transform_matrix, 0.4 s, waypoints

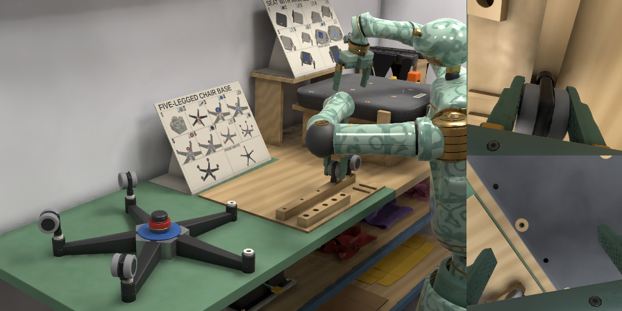R 477 -330 274, 18 -14 -97, -64 -77 0, 110. L 453 -21 66, 0 0 -100, 94 -34 0, 43. Base. Camera 103 1836 758, 33 -89 -32, -94 -34 0
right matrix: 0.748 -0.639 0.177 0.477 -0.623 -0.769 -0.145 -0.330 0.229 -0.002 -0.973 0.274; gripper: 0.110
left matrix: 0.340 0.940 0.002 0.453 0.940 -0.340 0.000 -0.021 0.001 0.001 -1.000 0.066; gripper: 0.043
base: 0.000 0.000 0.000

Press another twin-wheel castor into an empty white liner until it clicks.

left matrix: 0.335 0.942 0.002 0.453 0.942 -0.335 0.001 -0.022 0.001 0.001 -1.000 0.077; gripper: 0.032
